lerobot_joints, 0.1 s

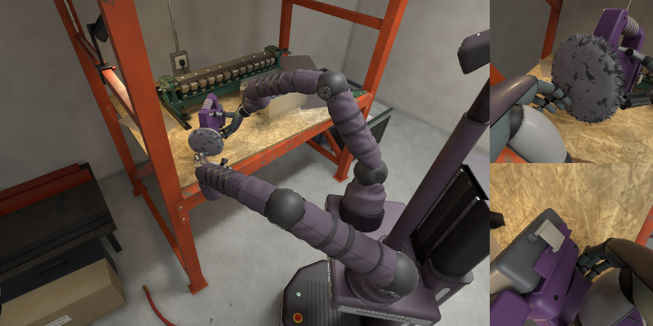R joints -15 29 -48 86 58 37 98, 724 -422 189, 96 25 -8, -7 -6 -100, 83, tips 10 -6 141, 20 90 140, 5 94 140, -11 97 136, -28 92 121. L joints -15 58 14 69 61 26 -45, 662 -249 114, -22 -81 -55, -91 37 -18, 114, tips 15 24 137, 19 -108 141, 4 -109 140, -13 -110 136, -28 -111 118. Torso joints 528. Camera 392 591 922, 13 -72 -68, -99 -17 -1
{"right_j1.pos": -14.9, "right_j2.pos": 28.8, "right_j3.pos": -47.8, "right_j4.pos": 86.2, "right_j5.pos": 58.5, "right_j6.pos": 37.0, "right_j7.pos": 97.7, "right_grip.pos": 73, "right_thumb_x.pos": 10.0, "right_thumb_y.pos": -6.2, "right_thumb_z.pos": 141.5, "right_index_x.pos": 20.5, "right_index_y.pos": 90.2, "right_index_z.pos": 140.2, "right_middle_x.pos": 4.7, "right_middle_y.pos": 94.2, "right_middle_z.pos": 140.4, "right_ring_x.pos": -11.4, "right_ring_y.pos": 97.0, "right_ring_z.pos": 135.8, "right_little_x.pos": -27.5, "right_little_y.pos": 91.7, "right_little_z.pos": 121.0, "left_j1.pos": -14.5, "left_j2.pos": 57.8, "left_j3.pos": 13.8, "left_j4.pos": 69.0, "left_j5.pos": 61.3, "left_j6.pos": 25.8, "left_j7.pos": -44.6, "left_grip.pos": 100, "left_thumb_x.pos": 15.1, "left_thumb_y.pos": 24.5, "left_thumb_z.pos": 137.4, "left_index_x.pos": 19.3, "left_index_y.pos": -108.3, "left_index_z.pos": 140.7, "left_middle_x.pos": 4.0, "left_middle_y.pos": -109.3, "left_middle_z.pos": 140.5, "left_ring_x.pos": -12.5, "left_ring_y.pos": -110.0, "left_ring_z.pos": 135.9, "left_little_x.pos": -28.0, "left_little_y.pos": -111.1, "left_little_z.pos": 118.1, "t1.pos": 527.8}

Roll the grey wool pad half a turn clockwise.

{"right_j1.pos": -15.2, "right_j2.pos": 28.7, "right_j3.pos": -47.8, "right_j4.pos": 86.2, "right_j5.pos": 58.5, "right_j6.pos": 37.1, "right_j7.pos": 97.9, "right_grip.pos": 60, "right_thumb_x.pos": 7.7, "right_thumb_y.pos": 25.0, "right_thumb_z.pos": 142.5, "right_index_x.pos": 20.5, "right_index_y.pos": 66.9, "right_index_z.pos": 137.3, "right_middle_x.pos": 4.1, "right_middle_y.pos": 79.1, "right_middle_z.pos": 138.3, "right_ring_x.pos": -11.7, "right_ring_y.pos": 89.0, "right_ring_z.pos": 135.8, "right_little_x.pos": -27.5, "right_little_y.pos": 87.1, "right_little_z.pos": 121.0, "left_j1.pos": -13.8, "left_j2.pos": 54.3, "left_j3.pos": 15.7, "left_j4.pos": 74.4, "left_j5.pos": 63.1, "left_j6.pos": 24.1, "left_j7.pos": -47.1, "left_grip.pos": 100, "left_thumb_x.pos": 15.0, "left_thumb_y.pos": 24.4, "left_thumb_z.pos": 137.4, "left_index_x.pos": 22.3, "left_index_y.pos": -110.4, "left_index_z.pos": 140.7, "left_middle_x.pos": 4.0, "left_middle_y.pos": -109.3, "left_middle_z.pos": 140.5, "left_ring_x.pos": -12.6, "left_ring_y.pos": -110.0, "left_ring_z.pos": 135.9, "left_little_x.pos": -28.0, "left_little_y.pos": -111.1, "left_little_z.pos": 118.1, "t1.pos": 528.2}
